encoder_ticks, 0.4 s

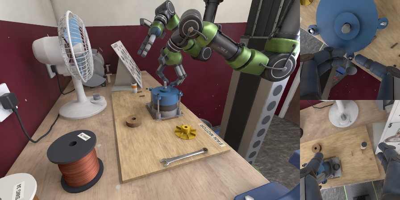R joints -8 1 134 32 -87 109, 535 -111 229, 58 -2 -82, -17 -98 -10, 122, tips 0 -70 145, 12 69 147, -12 69 147. L joints -18 2 119 24 -89 147, 467 49 115, 0 0 -100, 54 -84 0, 18, tips 0 18 129, 12 -16 130, -12 -18 131. Torso joints 703. Base. Camera 721 562 322, -27 -86 -44, -95 32 -3
1956,2062,3568,2415,1060,3293,122,0,-70,145,12,69,147,-12,69,147,1844,2074,3404,2321,1040,3720,18,0,18,129,12,-16,130,-12,-18,131,703,0,0,2048

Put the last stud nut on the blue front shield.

1952,2049,3558,2387,1085,3339,106,0,-60,145,12,59,147,-12,58,147,1846,2081,3425,2325,1019,3718,20,0,19,130,12,-17,130,-12,-18,131,703,0,0,2048
